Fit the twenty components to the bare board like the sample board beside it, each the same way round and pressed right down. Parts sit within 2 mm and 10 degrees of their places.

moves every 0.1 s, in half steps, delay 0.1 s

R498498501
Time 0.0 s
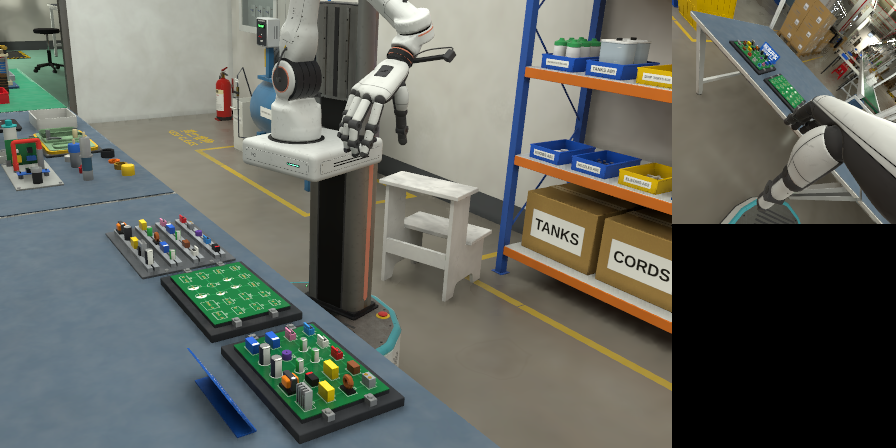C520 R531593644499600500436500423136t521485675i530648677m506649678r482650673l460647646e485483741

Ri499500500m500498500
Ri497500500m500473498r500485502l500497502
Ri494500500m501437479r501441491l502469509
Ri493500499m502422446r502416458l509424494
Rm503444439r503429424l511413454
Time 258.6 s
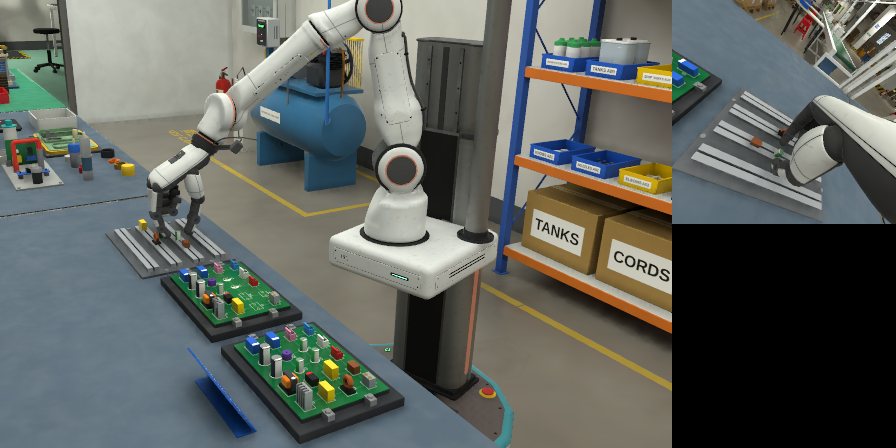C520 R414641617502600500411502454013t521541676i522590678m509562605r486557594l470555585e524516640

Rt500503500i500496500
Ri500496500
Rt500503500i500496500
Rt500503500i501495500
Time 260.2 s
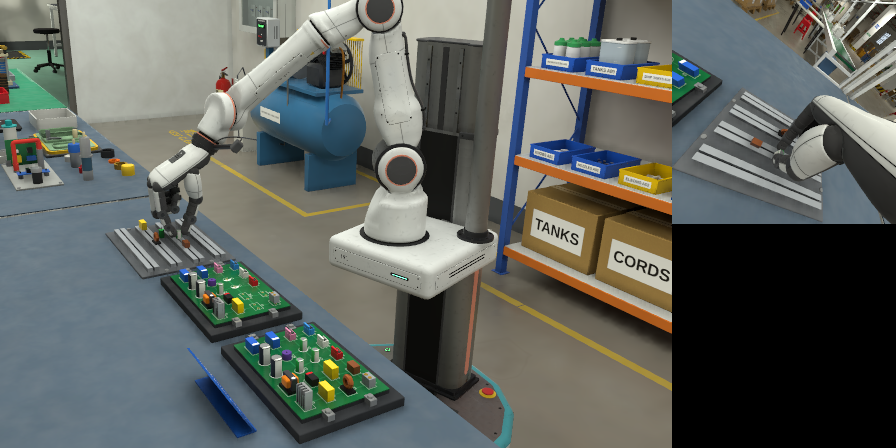C520 R415639617502600500411502454000t522550676i523578678m509562598r486557587l470557578e526515640

R522458467t502518494m500500496r500501496l500501497
R535468448
R546480430m500500496r500501496l500501497
R551492420
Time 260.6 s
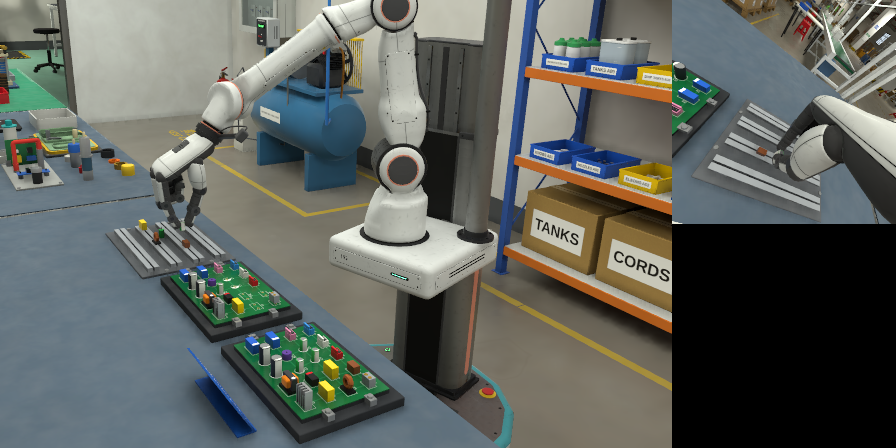C520 R420632608502600500411501454000t521550676i523577678m509562593r486558583l470558575e536514639

R556500413m500501497r500501497l500501498
R557500410m500502498r499502498l500501499
R556498413
R555498414
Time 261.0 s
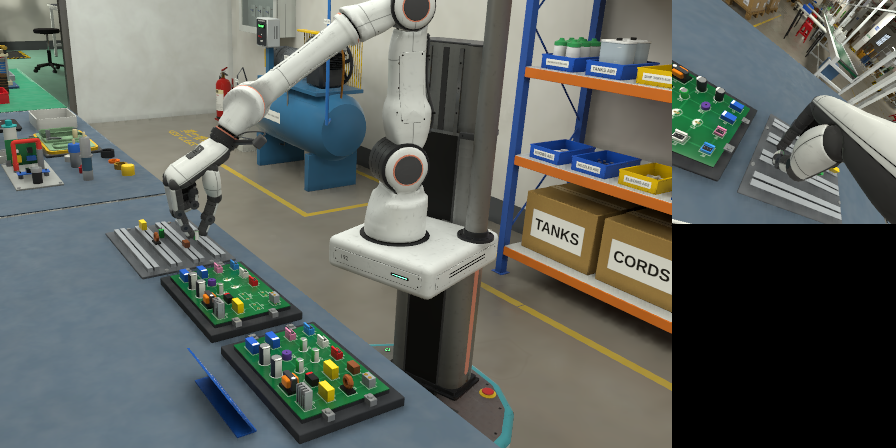C520 R432631590501600501411502454000t521550676i523577678m509563590r486560580l469559572e542514641

R555498414
R556500413
R554502417
R548506427
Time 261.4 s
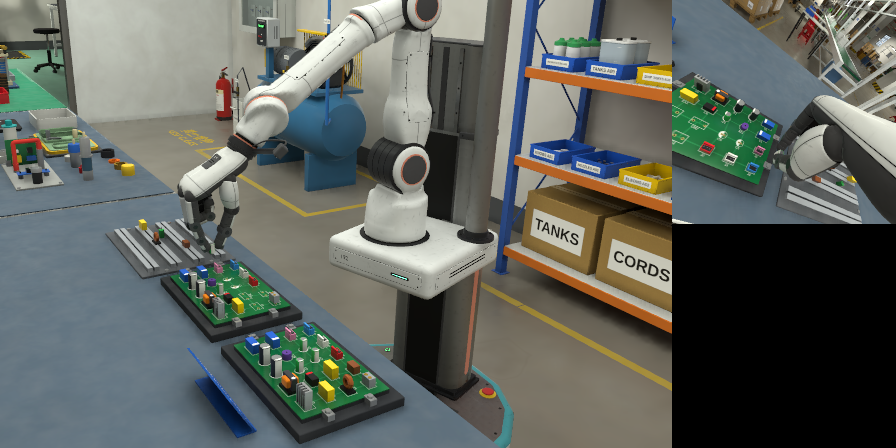C520 R444631571501600501411501454000t521550676i523577678m509564590r485560579l469559572e543514642

R537512444
R526516460
R511516480
R505512493497500499500
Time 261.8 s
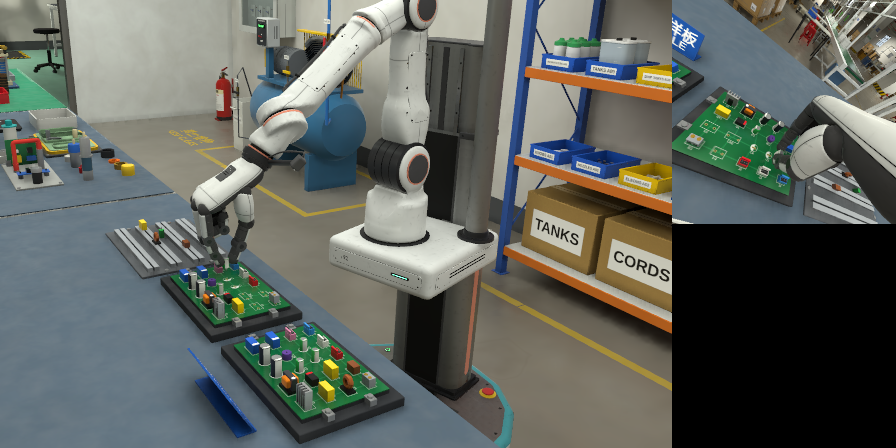C520 R451634560501600501411501454000t521550676i523577678m509564590r485560579l469559572e541514640

R503508501
R501504502
hold
hold
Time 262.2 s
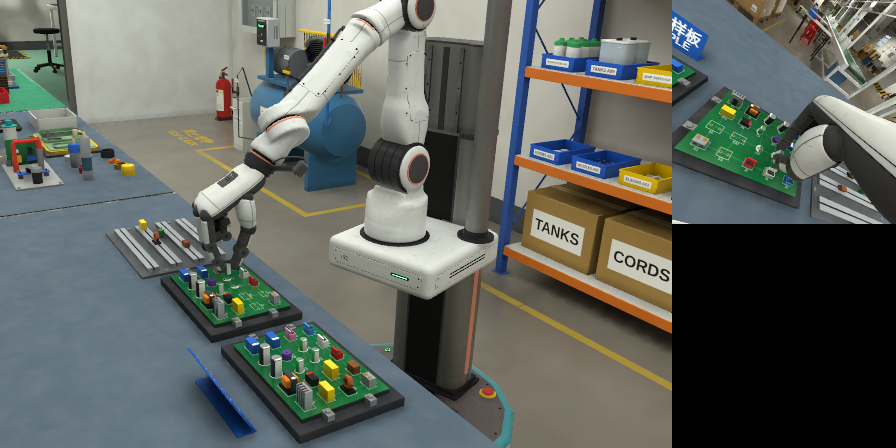C520 R451636560501600500411501454000t521550676i523577678m509564590r485560579l469559572e540514640

hold
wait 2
R498504501500502496500
R497508499499504494500
R497510499500504496500
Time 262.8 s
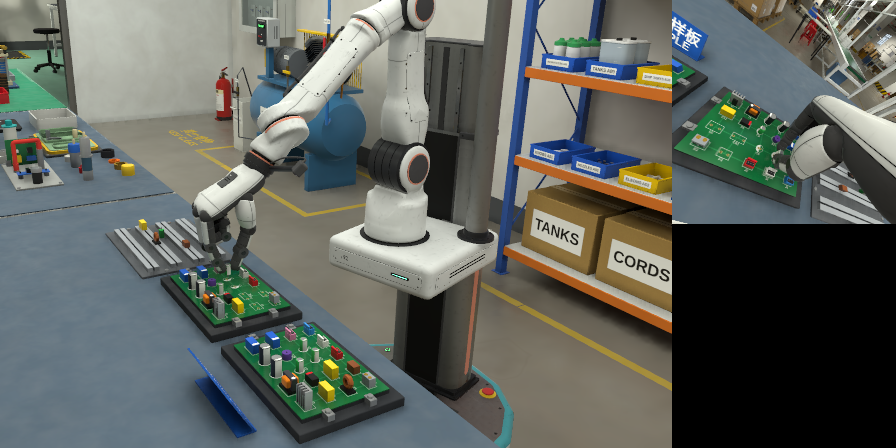C520 R451636560503600500411503455000t521550676i523577678m509564590r485560579l469559572e539514639

R498508501
hold
R502504503
hold
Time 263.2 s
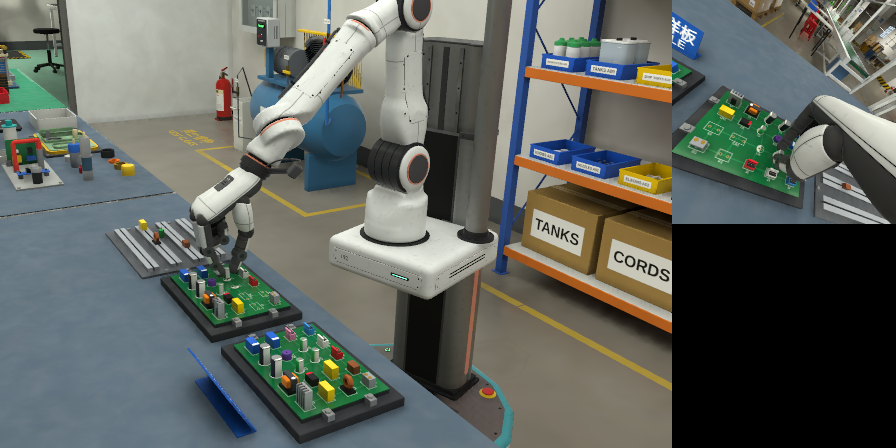C520 R451637560505600500410504456000t521550676i523577678m509564590r485560579l469559572e538514638

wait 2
R502504503
R502506503
R503510505
R503512505
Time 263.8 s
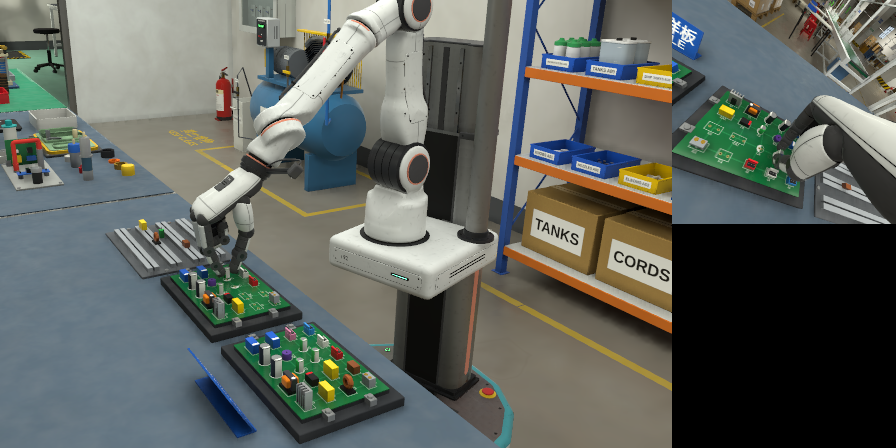C520 R451638560504600499410504456000t521550676i523577678m509564590r485560579l469559572e538514638

hold
R503510505
hold
hold
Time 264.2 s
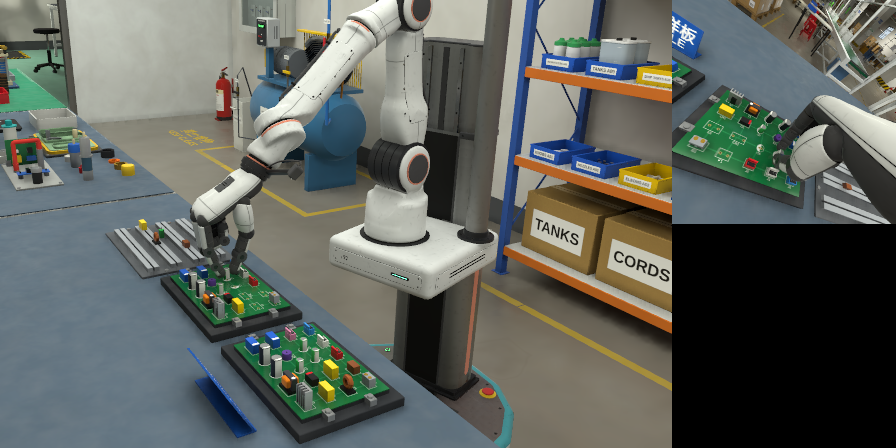C520 R451638560504600499410503456000t521550676i523578678m509564590r485560579l469559572e538514638

R502510503
R502512503
R503514505
R503514505
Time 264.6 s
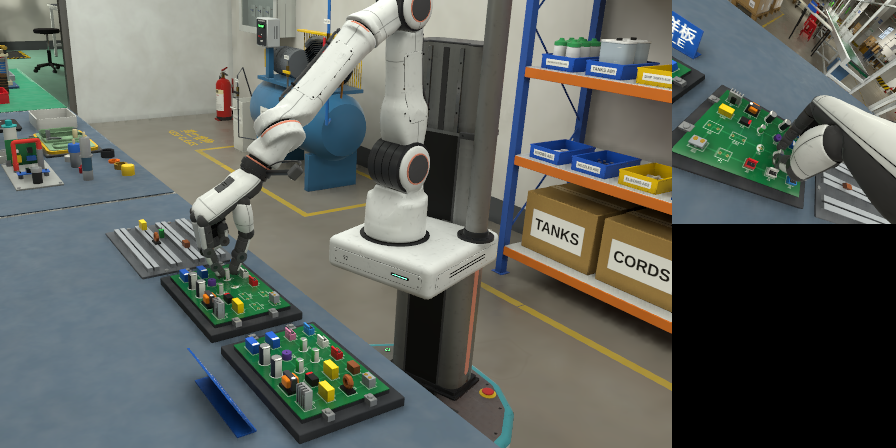C520 R451638560504600499410503456000t521550676i523577678m509564590r485560579l469559572e538514638

R503514505
hold
hold
R504504502t501509498i502491497
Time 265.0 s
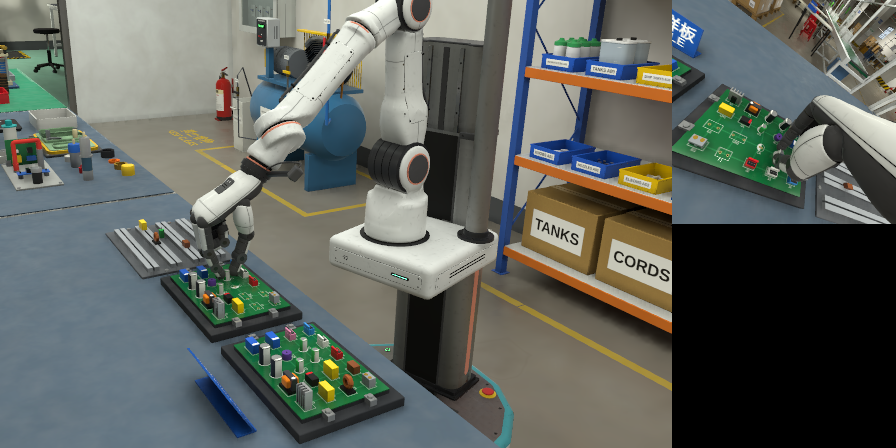C520 R451639560504600499410503456000t521550676i523577678m509564590r485560579l469559572e538514637

R503498501t501500500i500499500
Rt500499500i500501500
R501498502t500499500i499501500
R501494502t500498499i500502499
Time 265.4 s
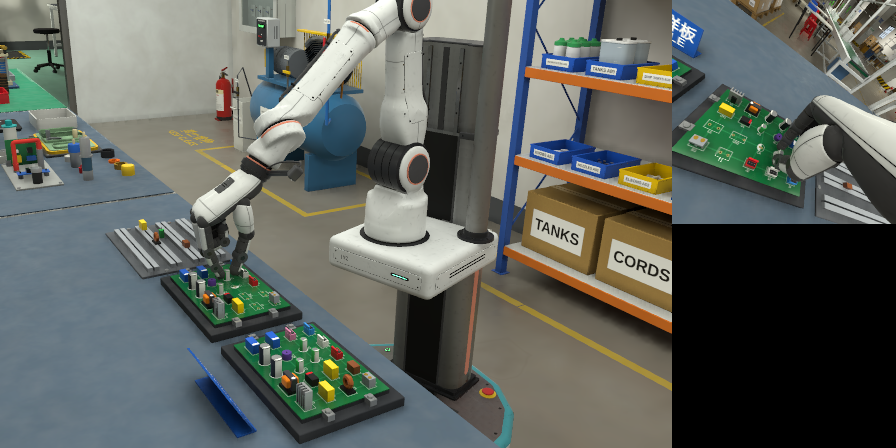C520 R451639560504600500410504456002t521548676i523579679m509564590r485560579l469559572e538514638

R501486502t500497500i500502500
R501472502t500491500i499512499m500498504r500500504l501497503
R501460502t500486501i498519499m500499505r500498505l500498504
R499462503t500487501i498517500m500499511r501496506l501497508
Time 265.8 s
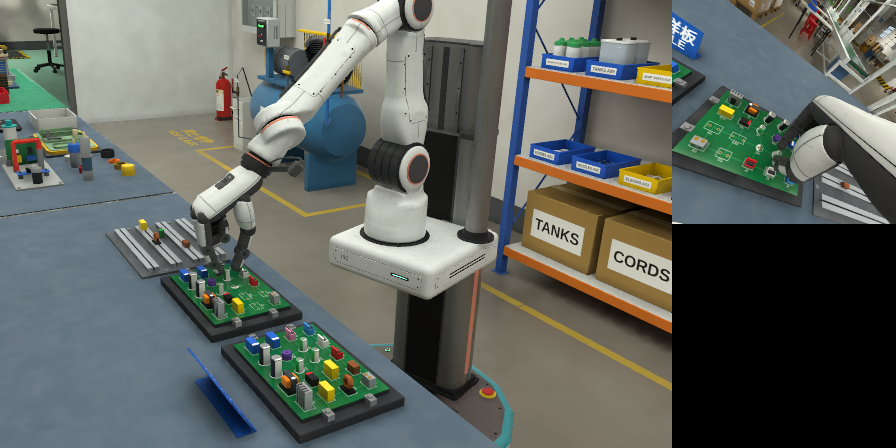C520 R451635560504600500410504456011t521543676i522586678m509563592r486560582l469558574e541514640

R495472507t500493500i499509500r500498507l501500505
R484486525t500499500m499501506l501500503
R474494543499498503500m499500503r500500506l501500502
R460500564i500499500m500500503r500500503l500500502
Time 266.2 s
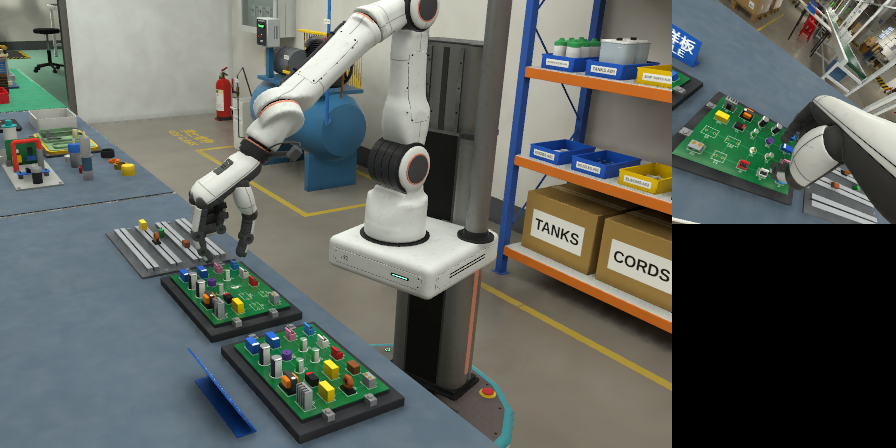C520 R449630564504600500410504456026t521534676i521600678m509562601r486557589l469557580e543514642

R450500579499498503500m500500503r500500503l500500502
R445500586499498503500m500500503r500500502l500500503
R446500591502498503500
R444500592502498503500
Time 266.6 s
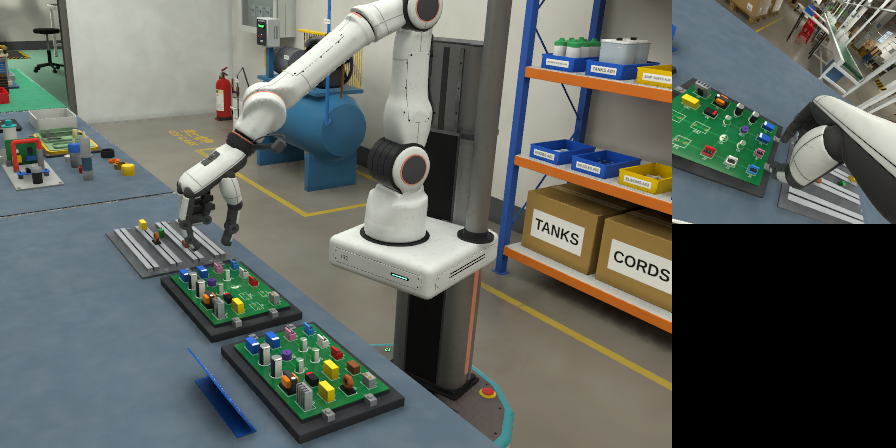C520 R438630580503600498411502454026t521534677i521600678m509562605r486557593l469556583e544514642

R445500589500498504500l501499501
R445508586500498504500
R451514581502498503500
R462520563502498503500
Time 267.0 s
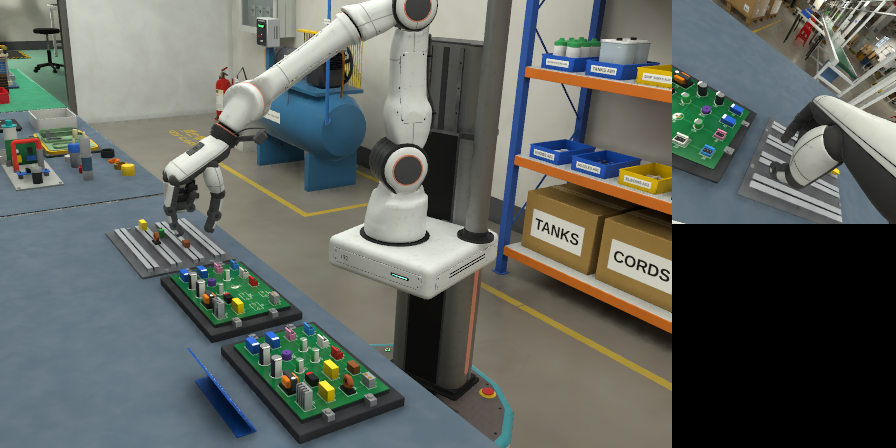C520 R426631599501600497412500453025t521534677i521600678m509562605r486557594l470555585e539514640

R474520543
R488520523
R496514509
R501508502
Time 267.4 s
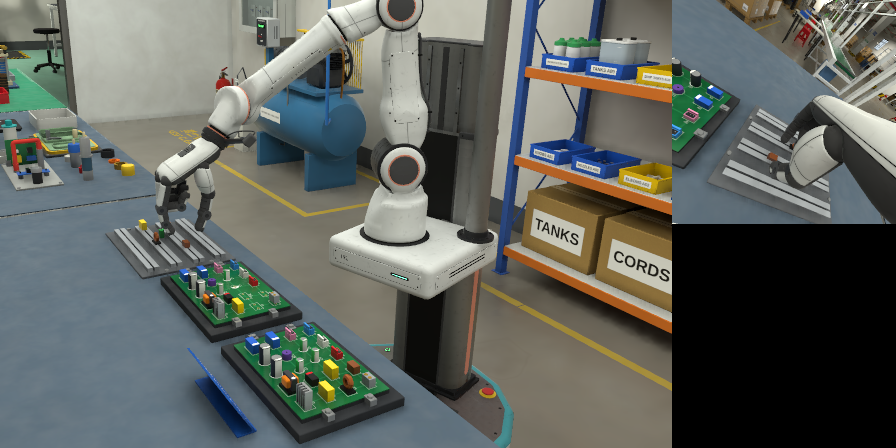C520 R421635607500600498412499452025t521534677i521600678m509562605r486557594l470555585e534514639

R500504500
hold
hold
hold
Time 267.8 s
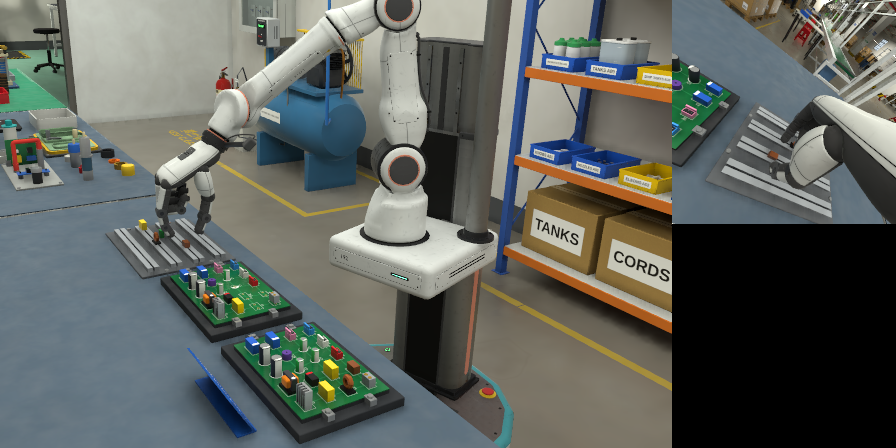C520 R421636607500600498412499453025t521534677i521600678m509562605r486557594l470555585e533514639

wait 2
R502512499500498500500t500505500i500496500
R502524499
R500528500t500505500i500496500
R499522503t500504500i500496500
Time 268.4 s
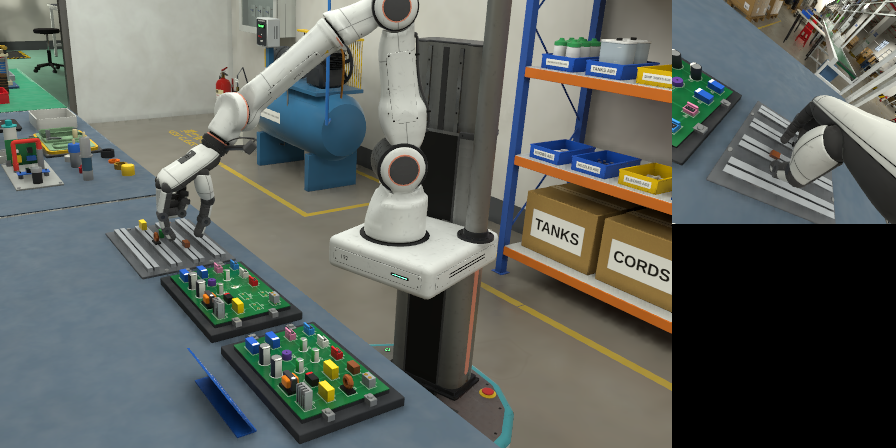C520 R421639607500600498412499452020t521538677i522597678m509562605r486557594l470555585e531515639

R501512502t500504500i500496500
Rt500504500i500496500
Rt500504500i500496500
Rt500504500i500496500
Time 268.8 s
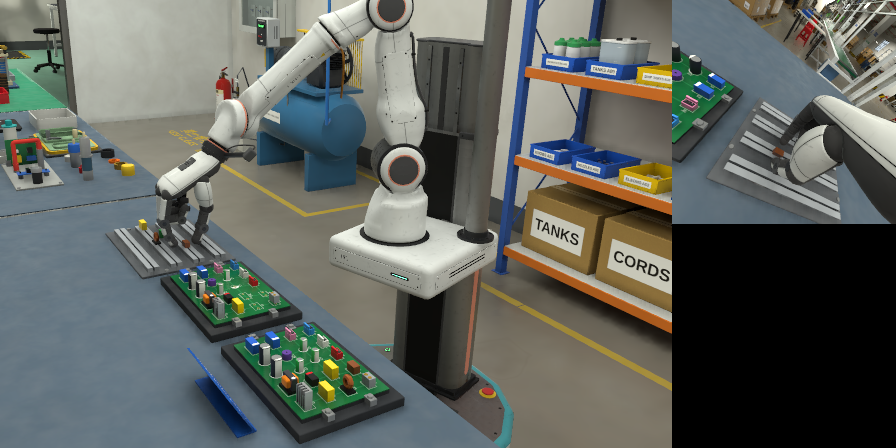C520 R421642607500600498412499452013t522543677i522593678m509562605r486557594l470555585e529515639

Rt500504500i500495500
Rt500504500i500495500
R503500501t500504500i500495500
R504500502t499504500i500495500
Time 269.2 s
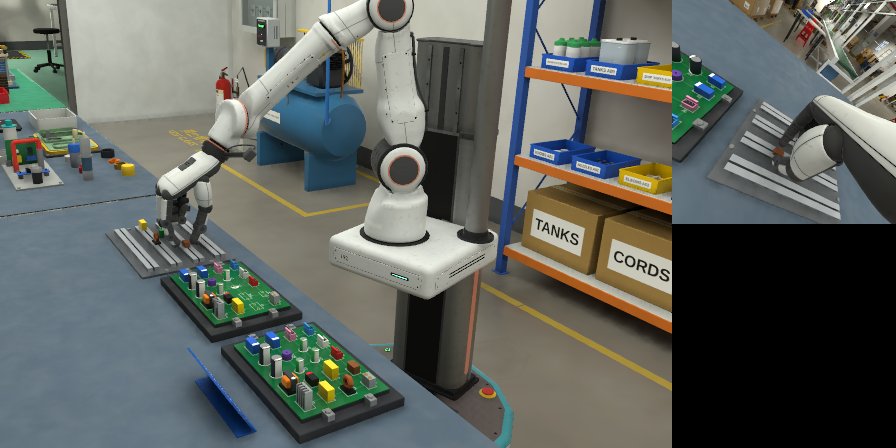C520 R421642607500600498412499452006t522548677i522587678m509562605r486557594l470555585e530515639

Rt499504500i500495500
Rt500504500i501495500
Rt500504500i500495500
Rt500502499i500497499
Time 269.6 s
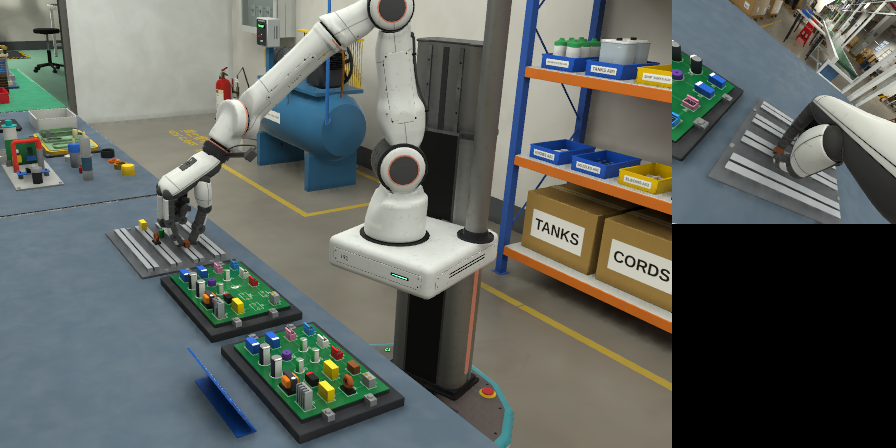C520 R421642607500600498412499452000t521552677i523582679m509562605r486557594l470555585e530515639

R502500499t501509497i501491497m500500497r500501497l500501497
Rt502515494i503485494m500499495r500500496l501500496
Rt502517494i503484494r500500496l501501496
Rt502517495i503483494m500500495r500500496l501501496
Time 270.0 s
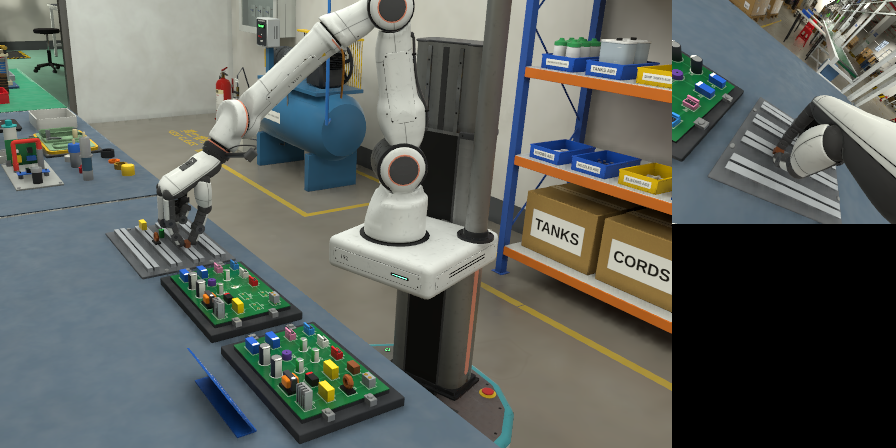C520 R422642607500600498412499452000t521553676i523581678m509562602r486557591l470556582e530515639

Rm500500495r500500496
Rr500500496l500501497
Rm500500496r500501496l500501497
R500496500m500500496r500501496l500501497
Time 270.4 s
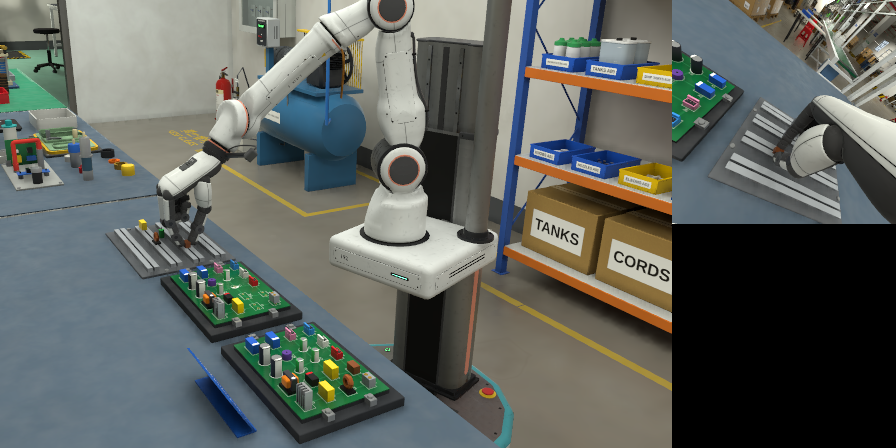C520 R422642607500600498412499452000t521553676i523581678m509562597r486557586l470557578e530515639

R500490500
R505480497m500500496r499501497l500501497
R510466490
R522460474m500501497r499502498l500501498
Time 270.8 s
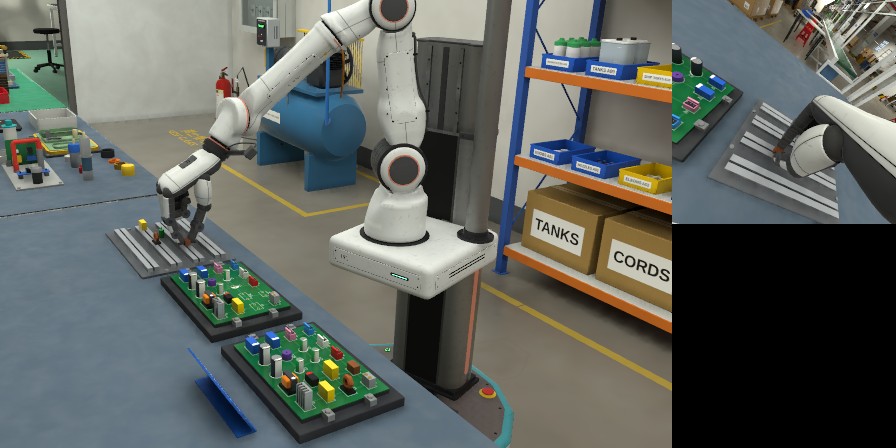C520 R422639606500600498412499452000t521553676i523581678m509562592r486558582l469559574e533514639

R535464457
R550476442m500502498r500502498
R557488431500502500500
R560498424
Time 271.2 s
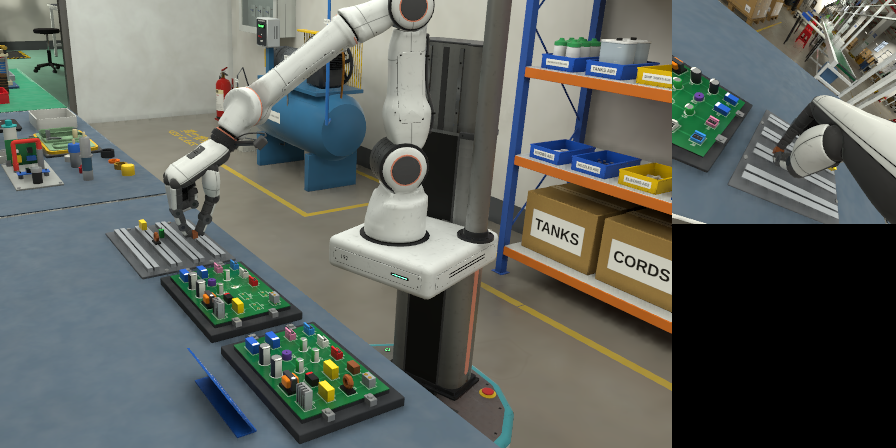C520 R430632596499600499412498452000t521553676i523581678m509564590r486560580l469559573e544514641

R560500424
R558498428
R559498430
R556498429
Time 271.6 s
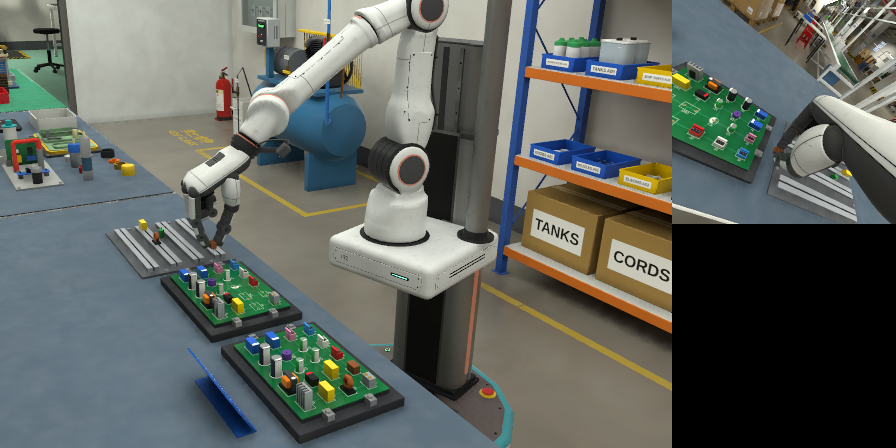C520 R443632581498600499412498452000t521553676i523581678m509564589r486560580l469559573e549515645

R560500424
R563502425498502497500
R566502421
R563500421
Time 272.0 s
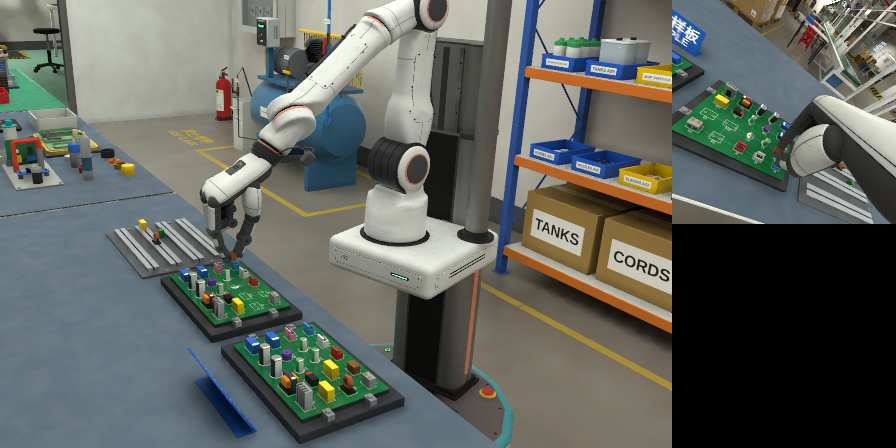C520 R456632565499600499412498453000t521554676i523581678m509564589r486560580l469559573e547515647

R560504424
R554508433
R542514449497502499500
R528516468
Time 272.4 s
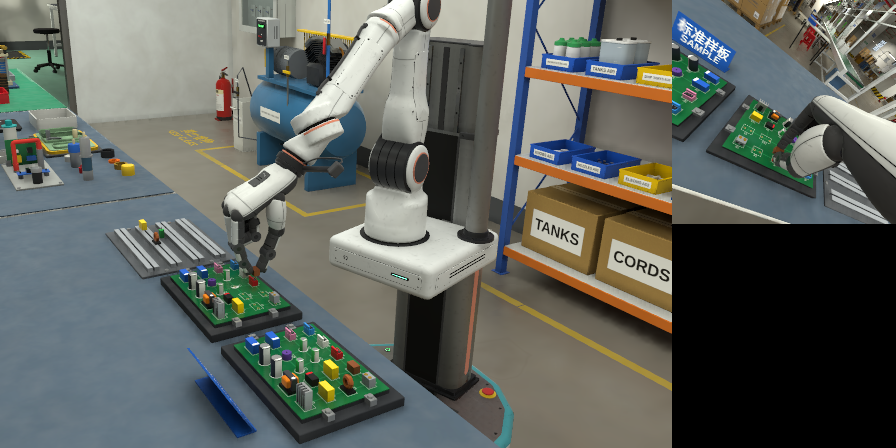C520 R469633549498600499412498453000t521554676i523581678m509564589r486560579l469559573e543514644

R515516482
R506512494
R500508500
hold
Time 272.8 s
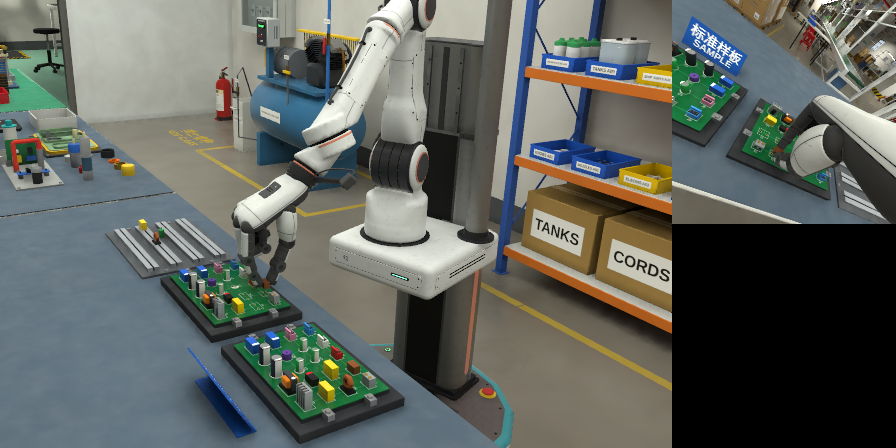C520 R472636546498600499411498454000t521554676i523581678m509564589r486560580l469559573e541514641

hold
hold
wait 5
R499500503
hold
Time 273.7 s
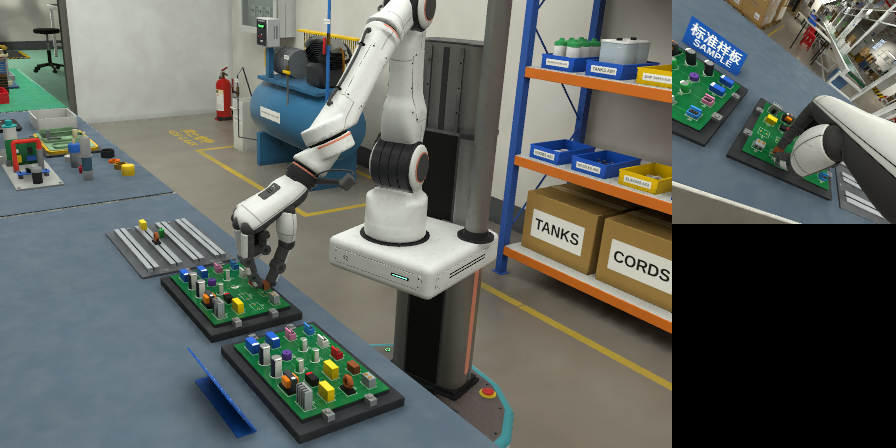C520 R472637546499600498411498454000t521554676i523581678m509564589r486560580l469559573e541514641

hold
R498504501502500499500
R498508501
R498510501
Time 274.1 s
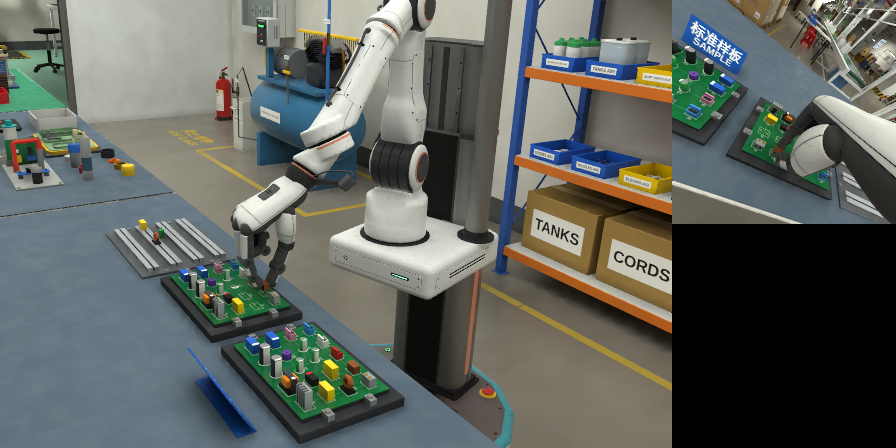C520 R471638546499600499411499454000t521554676i523581678m509564589r486560580l469559573e541514640

R499508503499500498500
R499506503
hold
hold
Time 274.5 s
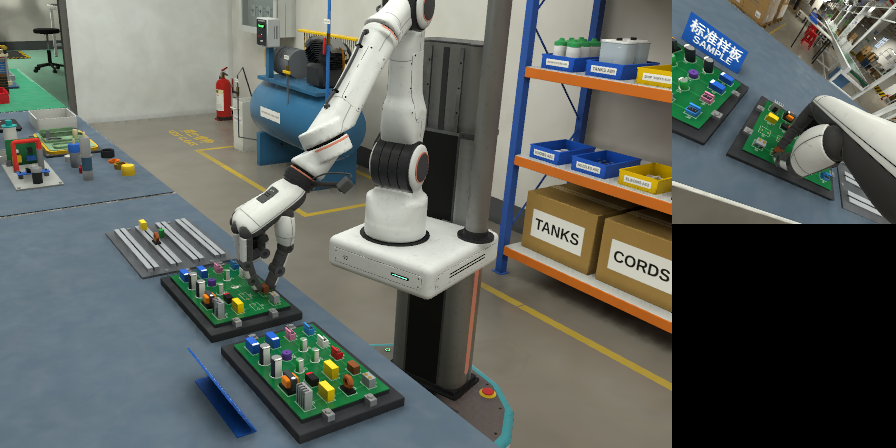C520 R471638546500600499411499454000t521554676i523581678m509564589r486560580l469559573e541514640

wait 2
R501506502
R502506503
R502508503
R500510504
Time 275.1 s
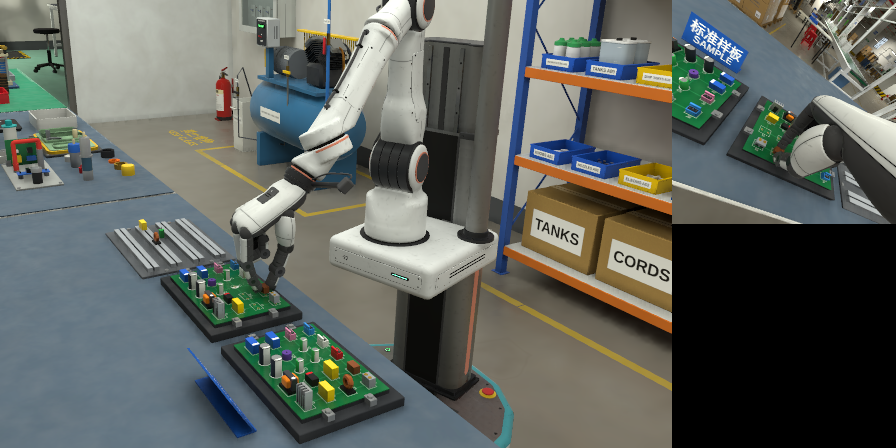C520 R471639546499600498411499454000t521554676i523581678m509564589r486560580l469559573e541514640

R500510504
hold
hold
R502510503t504524491i504475490
R502512503t505527489i505472488r499501500
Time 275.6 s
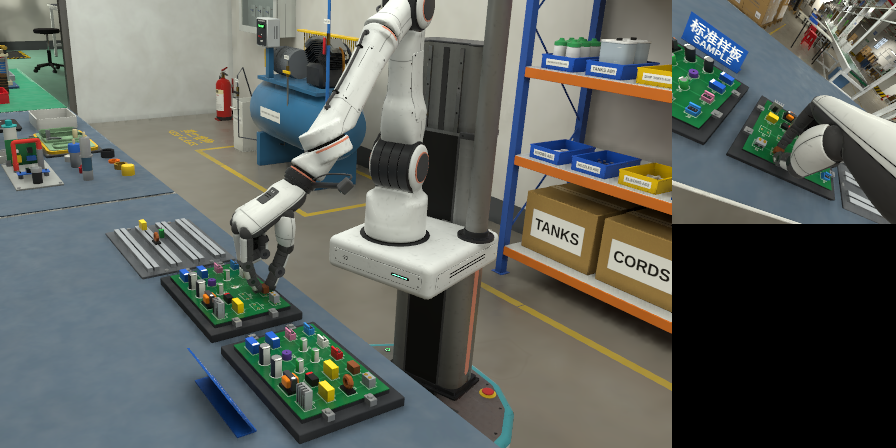C520 R471639546499600498411499454000t521554676i523581678m509564589r486560580l469559573e541514640

R500514504t505528489i505471488
R500516504
R504518502t501526489i498469486
R504520502t500527489i498470487
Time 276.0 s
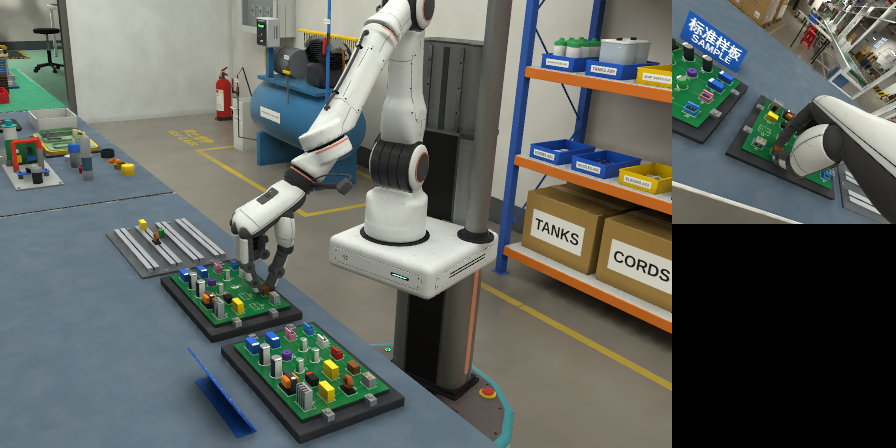C520 R471639546499600498411499454000t524555676i529581679m509564589r485561580l469559573e540514639

hold
hold
hold
Ri492472487
